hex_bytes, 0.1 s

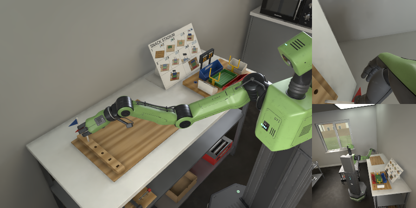R -301 881 849, -53 72 45, -70 -7 -71, 44, tips 15 18 125, 21 76 125, 4 76 126, -12 77 122. Base. Camera 1917, 0 65 76, 100 0 0

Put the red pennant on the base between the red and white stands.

82780185180D8167F28C68008008008008008008008008008008008007FF800803
